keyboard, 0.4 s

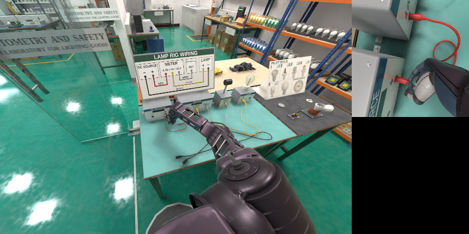R -70 596 546, -77 51 39, 58 81 8, 0, tips 13 32 89, 15 46 92, 6 36 54, -8 34 50, -18 34 45. Base. Camera 1438, 0 73 68, 100 0 0

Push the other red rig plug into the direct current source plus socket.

> d4 f2 s7 z3 thumb -3 -27 16 index -6 29 16 middle 0 -1 6 ring 0 0 5 little 0 -1 5
